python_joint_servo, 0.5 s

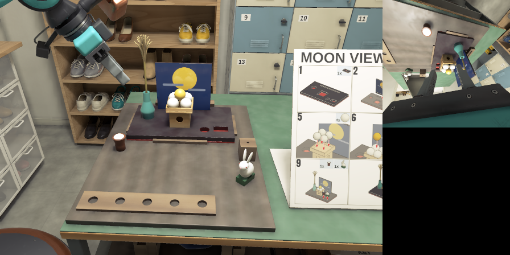R joints -51 -25 116 -2 56 7, 355 355 187, 37 41 -84, -72 70 2, 49. Camera 729 -166 433, -31 79 -53, 93 36 0
arm.servo_j([-0.895, -0.437, 2.024, -0.040, 0.974, 0.115])
arm.gripper.move(0.049)

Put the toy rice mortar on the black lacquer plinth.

arm.servo_j([-0.850, -0.383, 2.024, -0.100, 1.227, 0.384])
